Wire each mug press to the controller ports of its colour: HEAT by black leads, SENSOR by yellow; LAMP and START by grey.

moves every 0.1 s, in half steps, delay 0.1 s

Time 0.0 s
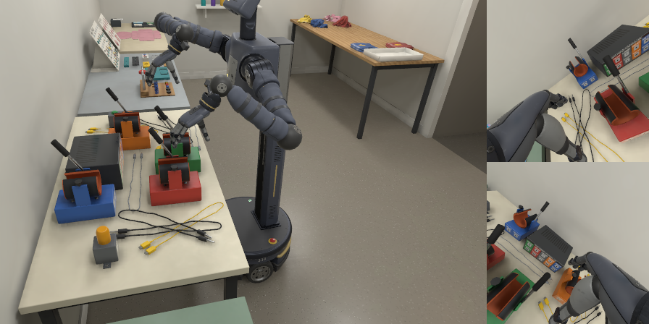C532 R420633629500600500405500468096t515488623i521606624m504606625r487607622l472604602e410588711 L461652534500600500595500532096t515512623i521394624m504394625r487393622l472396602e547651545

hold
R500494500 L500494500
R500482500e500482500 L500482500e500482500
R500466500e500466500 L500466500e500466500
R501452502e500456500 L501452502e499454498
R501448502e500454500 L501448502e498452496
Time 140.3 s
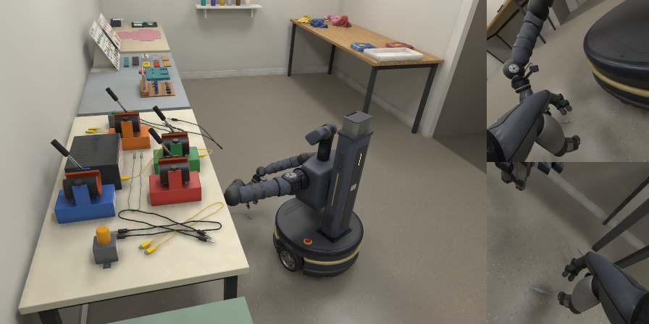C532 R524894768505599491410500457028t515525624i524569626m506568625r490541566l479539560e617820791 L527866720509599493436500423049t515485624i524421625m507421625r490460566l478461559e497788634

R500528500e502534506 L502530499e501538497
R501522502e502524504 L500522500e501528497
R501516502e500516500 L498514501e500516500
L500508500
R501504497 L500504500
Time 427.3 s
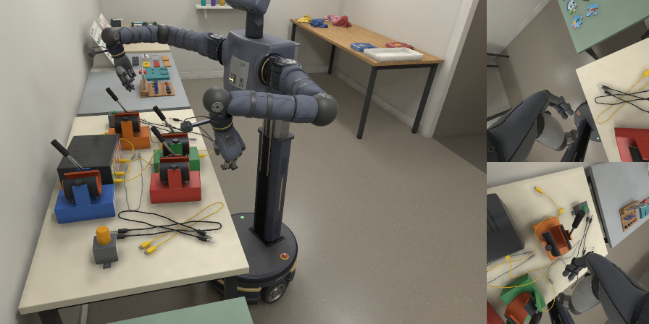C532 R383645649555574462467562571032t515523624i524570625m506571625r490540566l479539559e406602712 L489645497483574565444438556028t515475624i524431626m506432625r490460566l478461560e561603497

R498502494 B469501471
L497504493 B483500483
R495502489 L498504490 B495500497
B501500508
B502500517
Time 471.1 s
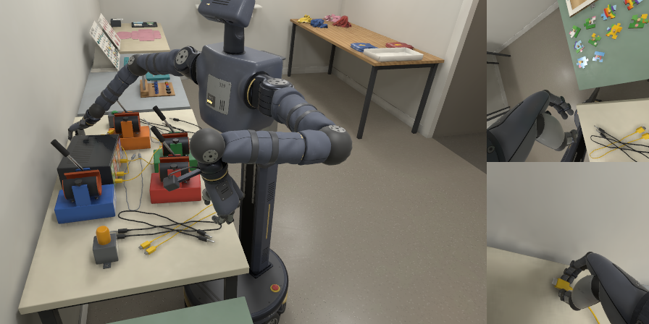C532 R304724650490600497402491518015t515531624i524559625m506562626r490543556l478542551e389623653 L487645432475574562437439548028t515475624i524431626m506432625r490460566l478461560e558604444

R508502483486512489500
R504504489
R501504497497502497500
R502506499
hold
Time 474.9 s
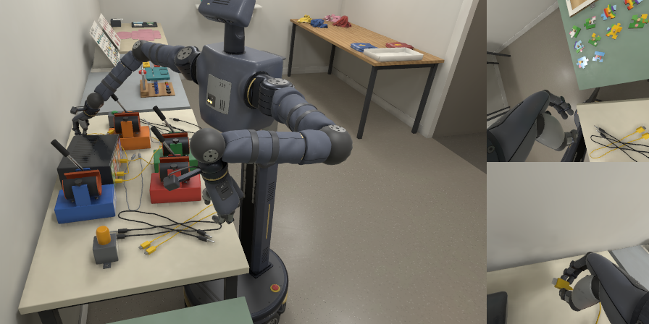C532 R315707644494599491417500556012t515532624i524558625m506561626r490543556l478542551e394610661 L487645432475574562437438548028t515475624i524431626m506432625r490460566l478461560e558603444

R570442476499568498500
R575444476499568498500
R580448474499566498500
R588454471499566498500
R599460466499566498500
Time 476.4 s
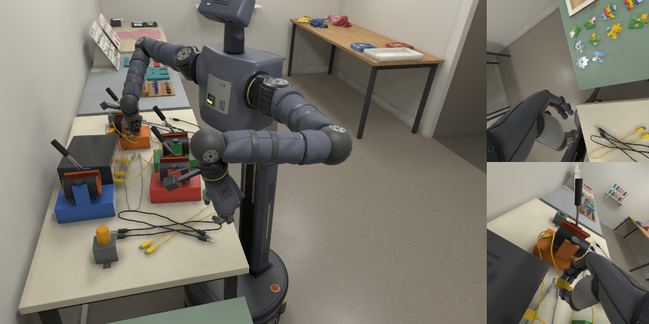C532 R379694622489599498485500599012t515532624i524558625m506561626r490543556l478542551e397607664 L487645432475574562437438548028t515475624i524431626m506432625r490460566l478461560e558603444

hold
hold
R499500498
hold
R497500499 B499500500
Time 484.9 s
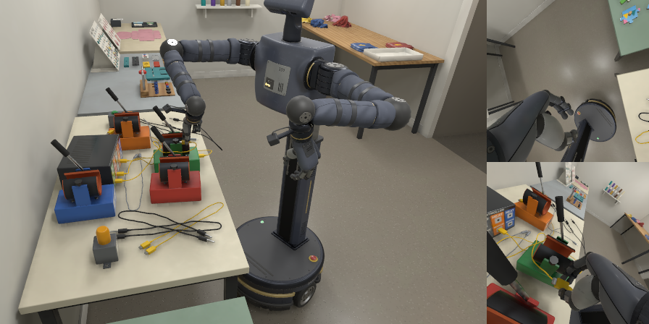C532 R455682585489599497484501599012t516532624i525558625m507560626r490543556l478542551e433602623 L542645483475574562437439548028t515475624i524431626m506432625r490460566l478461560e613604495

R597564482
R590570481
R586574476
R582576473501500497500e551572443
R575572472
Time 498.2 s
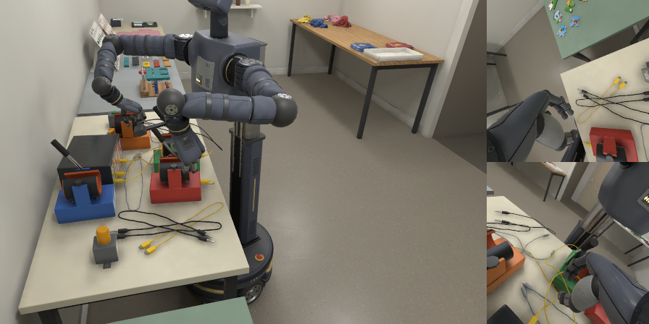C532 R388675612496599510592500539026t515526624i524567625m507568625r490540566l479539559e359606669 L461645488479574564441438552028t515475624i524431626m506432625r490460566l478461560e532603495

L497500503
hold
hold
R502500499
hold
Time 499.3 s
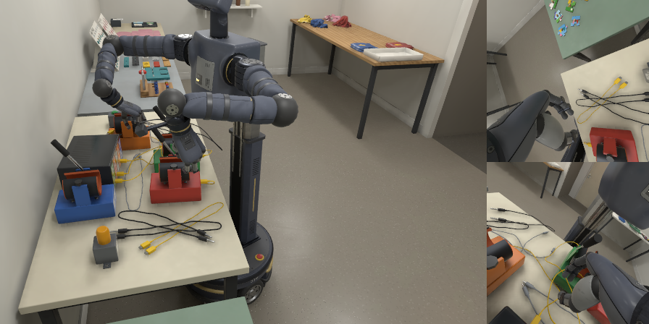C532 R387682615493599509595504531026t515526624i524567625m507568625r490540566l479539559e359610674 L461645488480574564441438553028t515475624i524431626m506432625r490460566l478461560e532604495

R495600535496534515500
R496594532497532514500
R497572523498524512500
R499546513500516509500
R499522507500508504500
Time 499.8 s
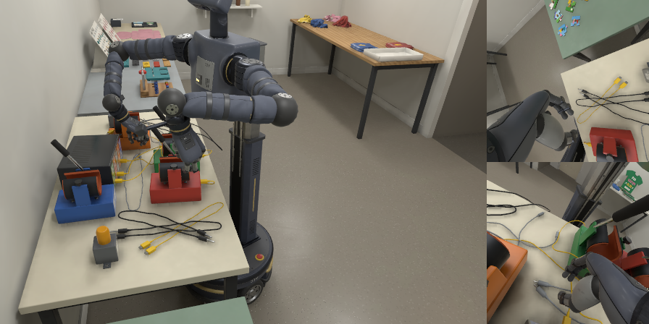C532 R386704622484598510599515505026t515526624i524567625m507568625r490540566l479539559e361617681 L461645488480574564441439553028t515475624i524431626m506432625r490460566l478461560e532604495

hold
hold
hold
hold
R504516509498490501500t500502500i500499500m500498500
R504534520498480501500t501507499i500497500m499496499r500500498l500500499e500508496
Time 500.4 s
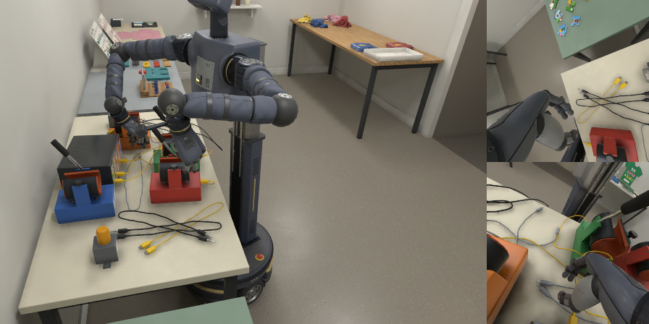C532 R386707623482598511598517502026t515526624i524567625m507568625r490540566l479539559e362618682 L461645488480574564441438553028t515475624i524431626m506432625r490460566l478461560e532604495

R506544524499476498500t500502500i500499500m500499500r500500499l500500501e500512489
R503546523499476498500t500506499i500497500m500497499r500500499l500500499
R503544516500480500500t500498500i501500500m500501500r500500501l500500501
R502538510500486500500i500501500
R502530504i500501500
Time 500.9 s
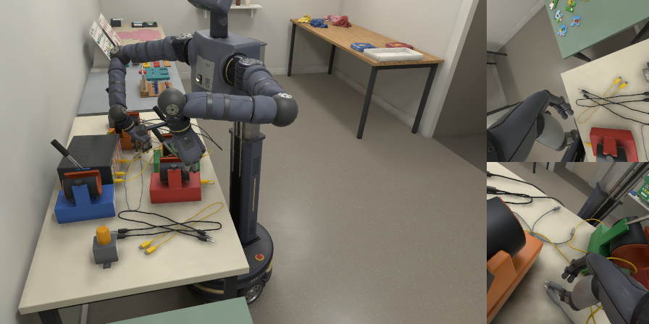C532 R387718628481598506596517521017t515532624i524564625m506564625r490540565l478539559e362622679 L461645488480574564441439553028t515475624i524431626m506432625r490460566l478461560e532603495

R501524502
R500518504
R500514509t500503500i500496500m500496500
R497510508t500504500i500495500
Ri500495500m500496500
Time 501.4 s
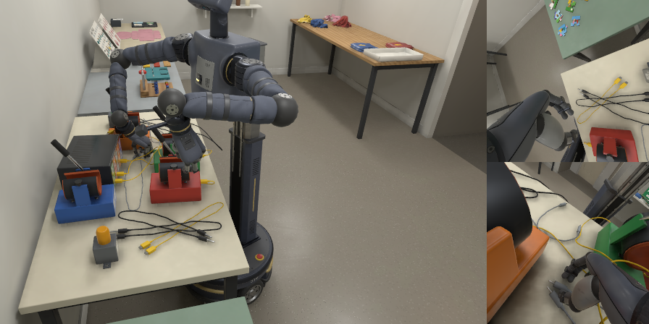C532 R387724629481598506596517524020t515529624i524565625m506565625r490540566l478539560e362625678 L461645488480574564441438553028t515475624i524431626m506432625r490460566l478461560e532603495

Rt500503500i500495500m500497501
Rt500503500i500495500m500497501
Rt500498500i500495500m500497501
Ri500495500m500496501
Rm500501500
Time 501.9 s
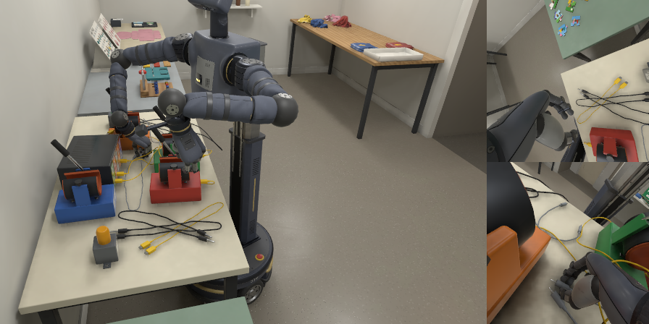C532 R387724630481598505596517524009t515533624i524557626m506558625r490540566l478539560e363625678 L461645488480574564441438553028t515475624i524431626m506432625r490460566l478461560e532603495

Rt500505499i499499499m500500499l501500499
Rt500511498i499497499m500499499r500500497l501500497
Rt501514497i499496498m500496499
Rt501508499i499497499m500498500r500500497
Rr500500497l500500497
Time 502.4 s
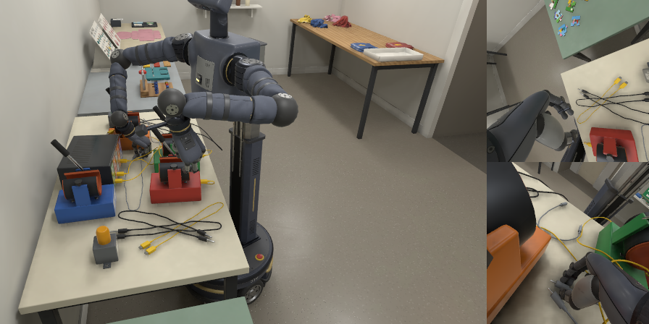C532 R387724630481598505596517523007t515533624i524555625m506557625r490540564l479539558e362625678 L461645488480574564441438553028t515475624i524431626m506432625r490460566l478461560e532603495

R502500499500496500500m500497499
R503498501501484497500t500508498i500496499r500501498l500501498
R505496502502470495500r500501498l500501499
R505494502503464492500t500508498l500501499
R505494502503462492500r500501498l500501499
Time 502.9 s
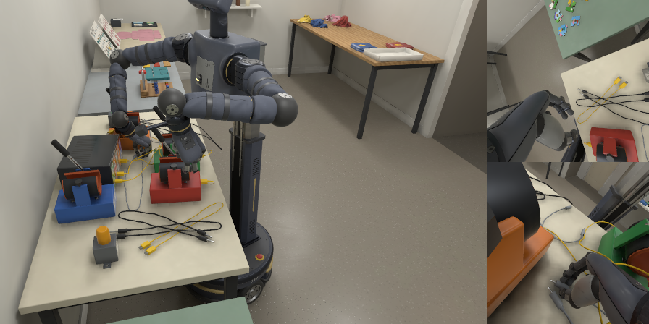C532 R387724630482598504593515535007t515534625i524555626m506557625r490541560l479540554e362625676 L461645488480574564441439553028t515475624i524431626m506432625r490460566l478461560e532603495

R506496504504462494500i499496499m500496499l500501499
R506500504506462493500t501508498
R508500503506462493500r500501499
R509500505506462493500
R507500506507462495500e497498464
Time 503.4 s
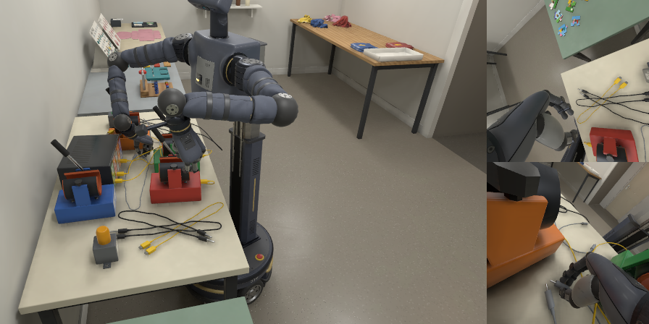C532 R389723631488599503575507565006t515534625i524554626m507556626r490542558l478541553e362626669 L461645488480574564441439553028t515475624i524431626m506432625r490460566l478461560e532603495

R506502504507464495500i499495498l501500499
R508500503507464495500
R508500503509462496500
R506504504507462497500t500508498
R506506504507464497500
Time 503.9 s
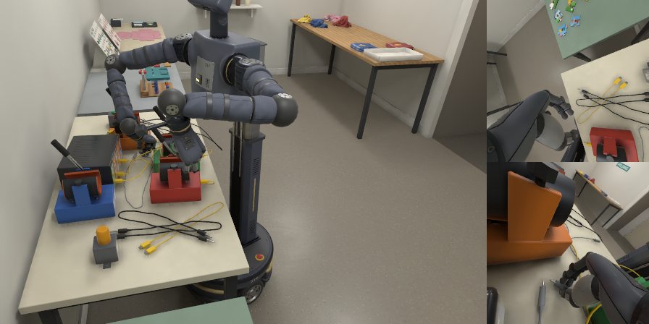C532 R391723632492599506545498589003t516535624i524553625m507554625r490542558l479541552e362627658 L461645488480574564441439553028t515475624i524431626m506432625r490460566l478461560e532604495

R505508502507464497500
R505512502507468497500e508518473
R503514503506480498500e507520491
Re506522504
R502516504t496507498
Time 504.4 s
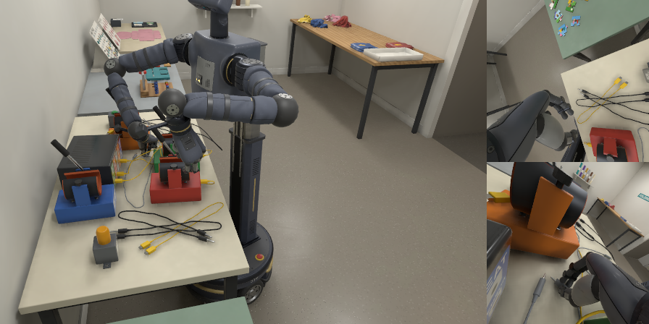C532 R392723632491599509521493598003t518536624i524554625m506554624r490542558l479541552e363629653 L461645488480574564441438553028t515475624i524431626m506432625r490460566l478461560e532604495

R502518504
Rt498507498
hold
hold
R498512501499508498500t499504499i499498499
R497506497499514498500t499500500i500499500m500499500
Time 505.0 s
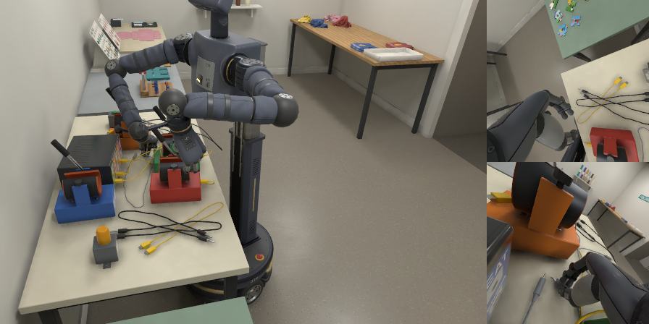C532 R392723632491599510520492598003t518536624i524554625m506554624r490542558l479541552e363630654 L461645488480574564441438553028t515475624i524431626m506432625r490460566l478461560e532604495

R497506497499512498500t500498500i500501500m500501500
R497508499t500497500i500503500m500503500
Rt500496500i500505500m500504500
R497508499t499492500i501511500m500510500r500500502l500499502
R497508499t499492500i500512500m500510500l500500503
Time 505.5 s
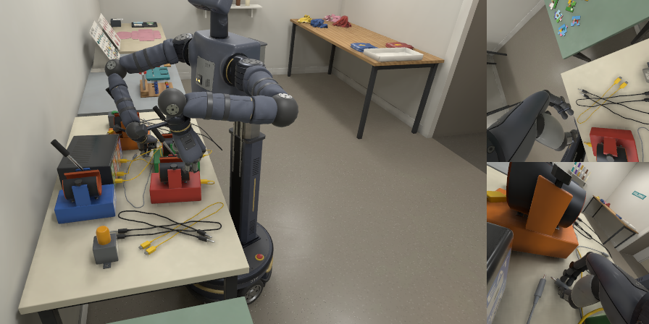C532 R392724632492599510527492596009t517533624i524557625m507557625r490542558l479541552e363630655 L461645488480574564441438553028t515475624i524431626m506432625r490460566l478461560e532604495

R500506500t498506500i500498500m500497501r500498508l500498507
Rt498504501i499496500m500497501
R501506502m500495501
Rt498500500m500494500
hold
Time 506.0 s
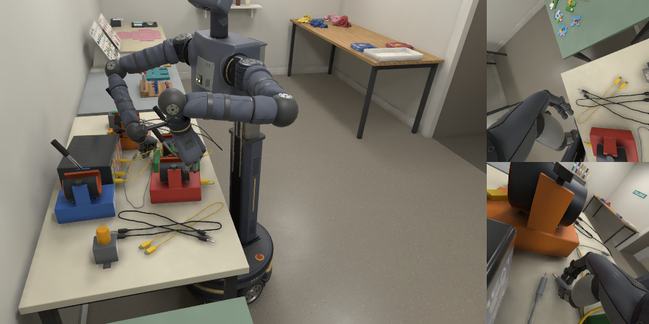C532 R391724631492599509527493596012t516533625i524562626m507559626r490540566l479539560e363630655 L461645488480574564441438553028t515475624i524431626m506432625r490460566l478461560e532604495

Rm500494500
Rt499506498i500497499m499498498
Rt500515496i499494498m499496497r500500498l500501498
Rt501522492i499491497m499493495r500500497l501500497
Rt501521492i498491497m499492496l501500497
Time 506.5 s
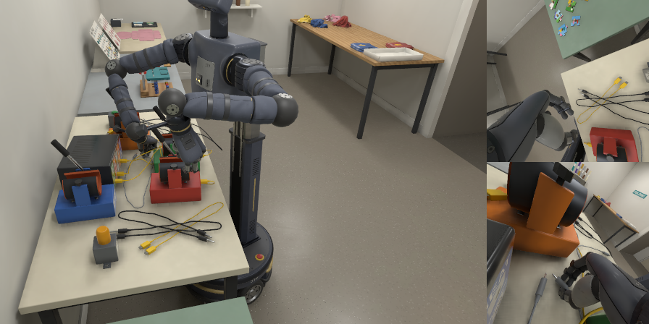C532 R391724631492599509527493596009t516533624i524560625m506556625r490540566l479539559e363630655 L461645488480574564441438553028t515475624i524431626m506432625r490460566l478461560e532604495

Rt501520493m500491496r500500497l501501497
Rt501519493i498490497r500500497l501500498
Rl500500498
Rt501514495i499493498m499493497l500500498
R500504500t500505499i500498499m499498499r500500501l500501500
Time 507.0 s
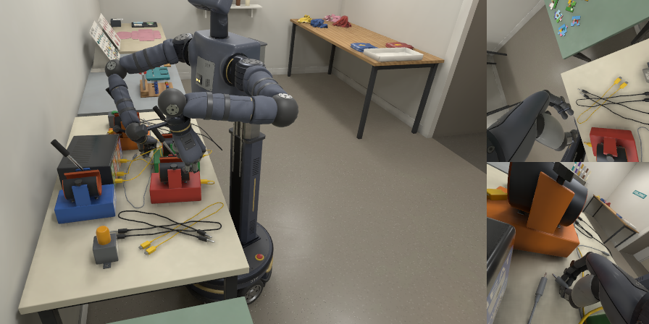C532 R391724631492599510527493596007t516535624i523560625m507556625r491540561l479540554e363630655 L461645488480574564441438553028t515475624i524431626m506432625r490460566l478461560e532604495

R500502500t500499500i500501500m500501500l500500501
R500500500t500498500i500502500m500502500
R500500500500502500500t500497500i500503500m500503500
R498500501500512500500t500496500i500504500m500504500
R496500502500522500500t499494500i500505500m500508500r500500502l500500502
R494500502500526500500i500503500
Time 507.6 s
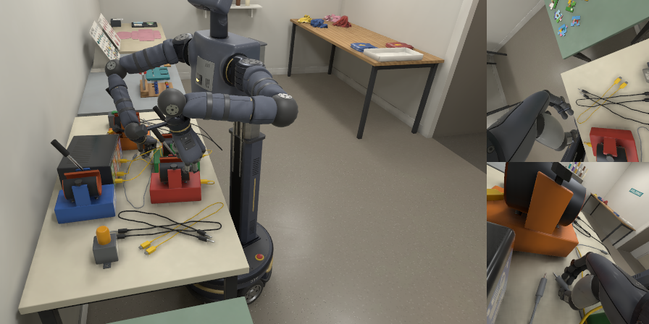C532 R391724631493599510532493594016t516531624i524564625m507560625r491540562l479540555e363630655 L461645488480574564441438553028t515475624i524431626m506432625r490460566l478461560e532604495

R494502502500524500500i500501500l500499502
R497504503500516500500t499498500r499500502l500500502
R499504503t500504500i500496500m500495500r499500502l500500502
R501506502i500495500
R501508502500500500500i500495500m500495500
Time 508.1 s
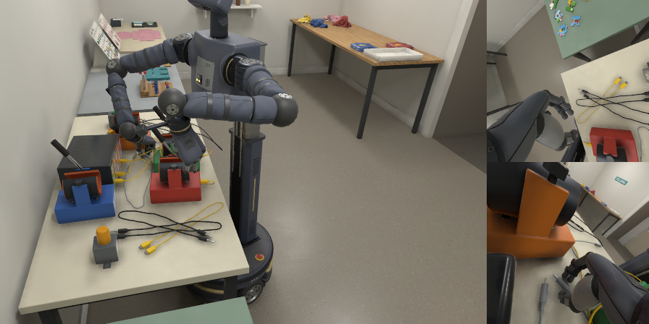C532 R390724631494599511546493589019t515529624i524563625m507562625r490540565l478539559e363630659 L461645488480574564441438553028t515475624i524431626m506432625r490460566l478461560e532604495

Rt500504500i500495500m500495500
Rt500504500i500495500m500495500
Rt500504500i500495500m500495500
Rt500505500i500499500m500494500
Rt500501500m500494500
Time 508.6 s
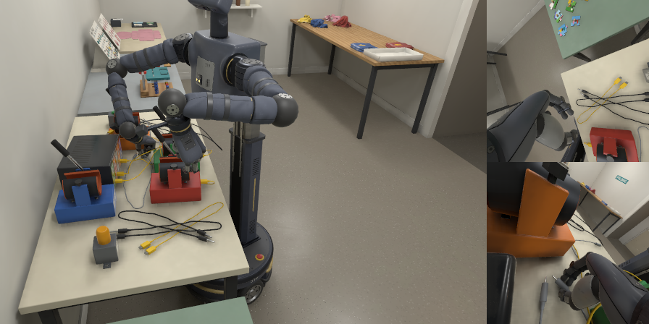C532 R390724631494599510546494589011t515530625i524558626m507555626r490540566l478539559e363630659 L461645488480574564441438553028t515475624i524431626m506432625r490460566l478461560e532604495

R500508504t500506499i499496499m499498499
Rt501514496i499493498m499496497r500501498l501500498
Rt502522492i498490496m499494495r500500497
R502508504t503522492m499493495l501500497
Ri498490497m499491496r500500497
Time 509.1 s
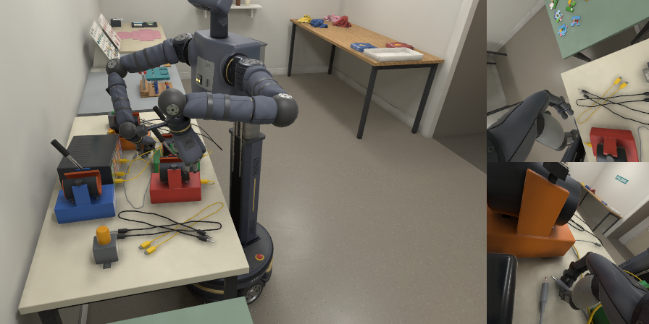C532 R390724631494599510546494589007t515533624i524556625m506554625r490540564l479539557e363630659 L461645488480574564441438553028t515475624i524431626m506432625r490460566l478461560e532604495

R502504504i498489497r500500497l501500498
R502488504i498489496l500500498
R502466499500496500500m500490495r500500497l500500498
R501450482496486502500
R504444459493474505500r500501497l500501498
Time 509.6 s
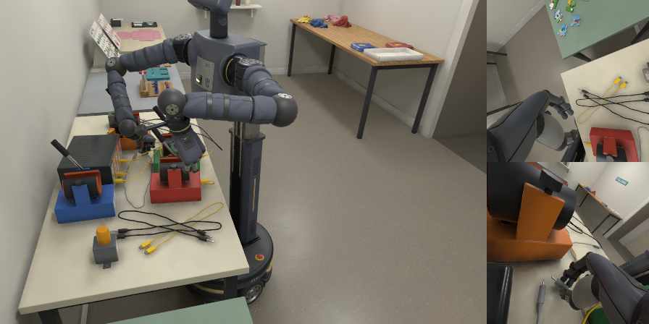C532 R390720631494599510544494590007t515533624i523556625m506554625r490540560l479540554e362629660 L461645488480574564441439553028t515475624i524431626m506432625r490460566l478461560e532604495

R507452436490458507500
R509464420485446506500
R512480416483440505500r500501499l500501498
R513492418481438506500
R511504425482440503500e513490440
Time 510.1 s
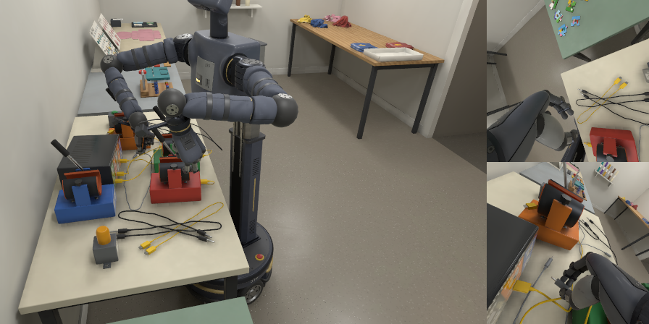C532 R393710609488599490494509599007t514533624i523556625m506554625r490541557l478541551e363622643 L461645488480574564441438553028t515475624i524431626m506432625r490460566l478461560e532604495

R510510432483446501500t503520493r500501499e513492451
R507512447487458499500e509496470
R506510463488472498500e504498485
R503506481493484499500
R500502496
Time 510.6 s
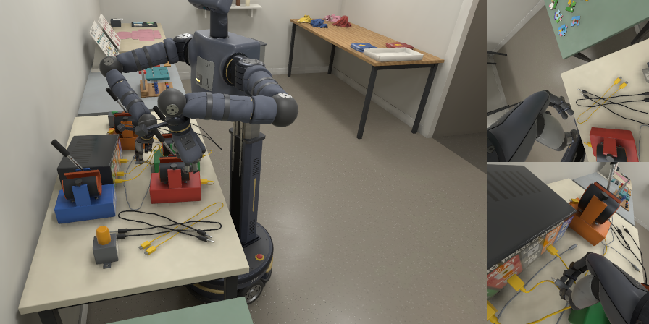C532 R395712596494597476462520590007t514533624i523556625m506554625r490542556l478541551e365621635 L461645488480574564441438553028t515475624i524431626m506432625r490460566l478461560e532603495

hold
hold
R500500500
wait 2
L491504508496488500500
L478510520493474499500
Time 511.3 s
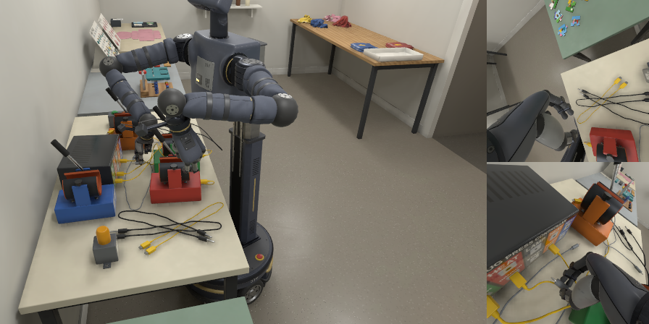C532 R395712596494597476461520590007t514533624i523556625m506554625r490542556l478541551e365621635 L461645488479574564441439552028t515475624i524431626m506432625r490460566l478461560e532604495

L465516530488458497500
L454520540484446494500
L447522545483440492500
L446524545484438489500
L446524545484436487500
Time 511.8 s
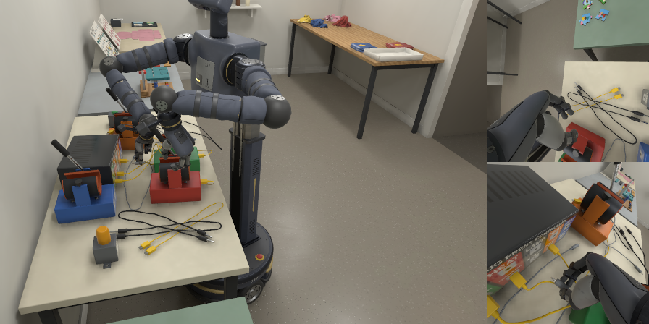C532 R395712596494597476461520590007t514533624i523556625m506554625r490542556l478541551e365621635 L449650497460583539419448528028t515475624i524431626m506432625r490460566l478461560e527604493

L444524546485436487500
L442524547489436485500e421498493
L441524545490436482500
L440524543492436482500
L440524543494436481500
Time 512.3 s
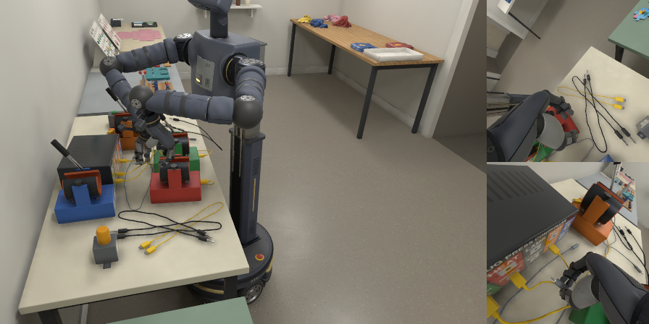C532 R395712596494597476461520590007t514533624i523556625m506554625r490542556l478541551e365621634 L433657508461592504409462482028t515475624i524431626m506432625r490460566l478461560e507605492

L440524543496436480500
L440524543498436481500
L440524541500436480500
L440524541501436482500
L440526541503438481500
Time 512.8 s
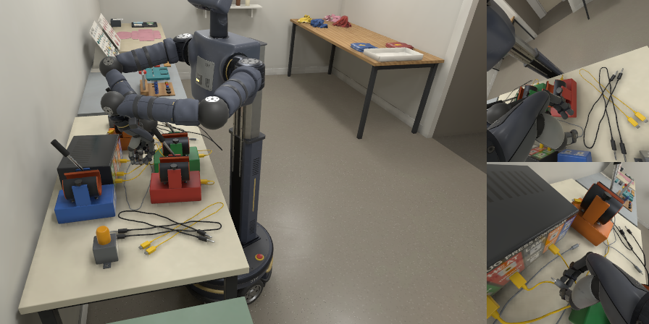C532 R395712596494597476461520590007t514533624i523556625m506554625r490542556l478541551e365621634 L417664519484597484430477433028t515475624i524431626m506432625r490460566l478461560e483608497

L439526540507438482500
L438524538510436483500
L440524537511436484500
L440524537512438488500
L442526536514438487500
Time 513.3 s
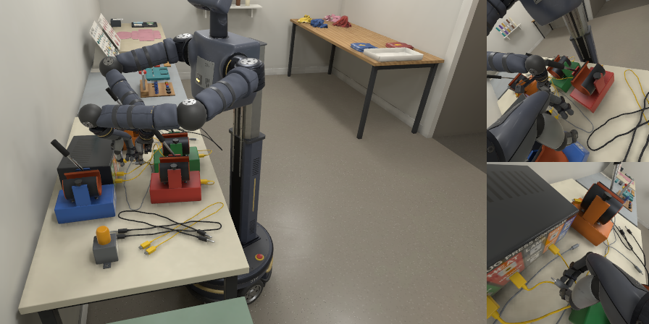C532 R395712596494597476461520590007t514533624i523556625m506554625r490542556l478541551e365621634 L400672531511599492483494402028t515475624i524431626m506432625r490460566l478461560e464616507

L442524536515438489500
L442524538517436493500
L442524538519436494500
L442524538520438496500
L444522542519438498500
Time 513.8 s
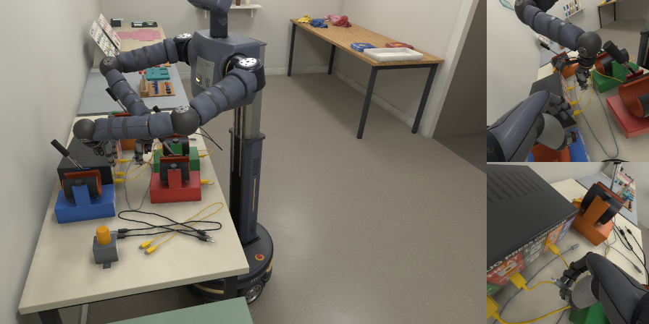C532 R395712596494597476461520590007t514533624i523556625m506554625r490542556l478541551e365621635 L386678541519597515535507407028t515475624i524431626m506432625r490460566l478461560e460622512

L446520545520436500500
L445516554519436505500
L444514561519436505500
L448514566518440507500
L454518566515448509500
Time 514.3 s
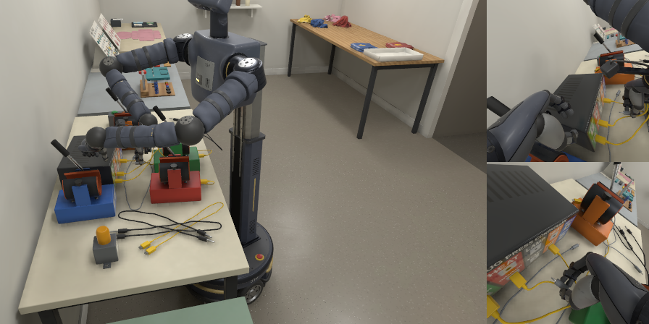C532 R395712596494597476461520590007t514533624i523556625m506554625r490542556l478541551e365621635 L370683556503592539580521444028t515475624i524431626m506432625r490460566l478461560e463631512

L471524548509464507500
L483528527504480505500
L496520511502492504500
hold
hold
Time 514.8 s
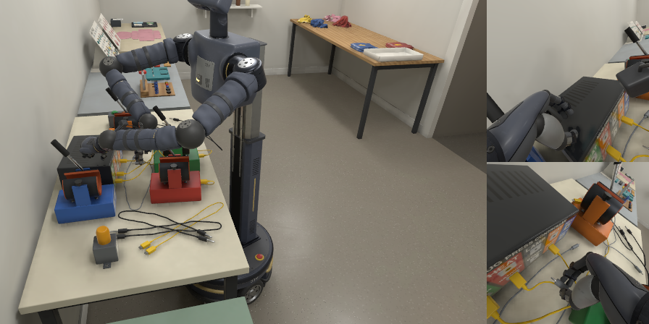C532 R395713596494597476461520590007t514533624i523556625m506554625r490542556l478541551e365621635 L364688565490589544590527466028t515475624i524431626m506432625r490460566l478461560e464635513

L500498500
hold
R491502500500504500500
R476508500501510497500
R462516499500516496500
R451524497500520496500
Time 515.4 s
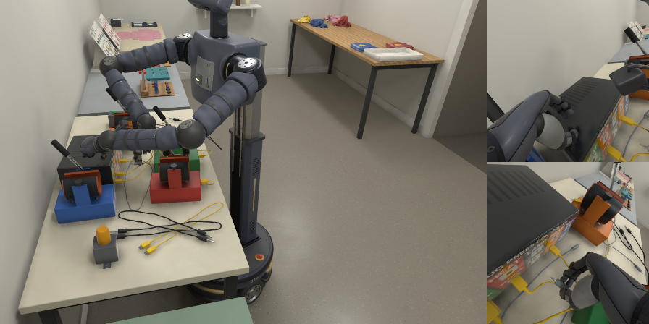C532 R392713596494597476464520591007t514533624i523556625m506554625r490542556l478541551e365621636 L364688565489589544590528466028t515475624i524431626m506432625r490460566l478461560e464635513

R451524497501516497500 L500502500
R457514497501510497500 L500506500
R470504496 L500508500
R483500496 L500508500
R491500500 L500508500
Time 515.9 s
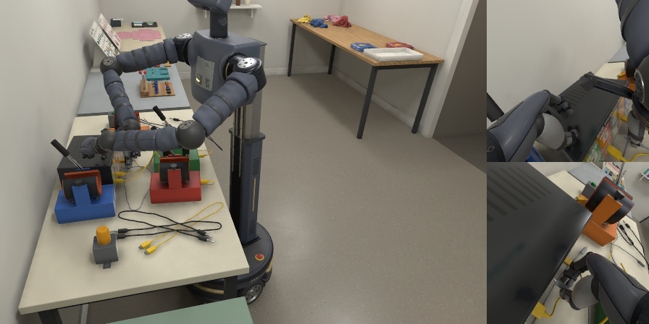C532 R381718595494597478476520595007t514533624i523556625m506554625r490542556l478541551e364623640 L363689565489589544590528466028t515475624i524431626m506432625r490460566l478461560e464636514

R490500498 L500508500
R490500498
L500502500
hold
R498500501
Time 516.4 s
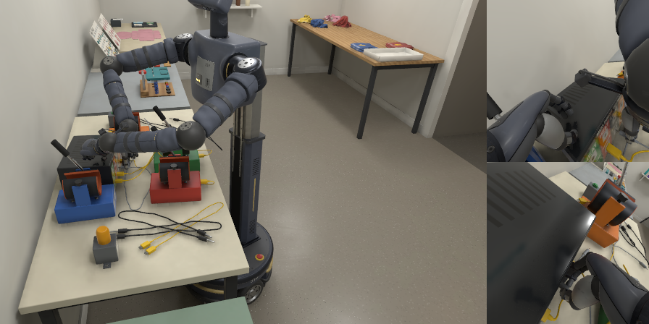C532 R379718595494597478476520595007t514533624i523555625m506554625r490542556l478541551e364622640 L363691565489589544590528466028t515474624i524431626m506432625r490460566l478461560e464637514

hold
hold
Lt500501500
L500504500
hold
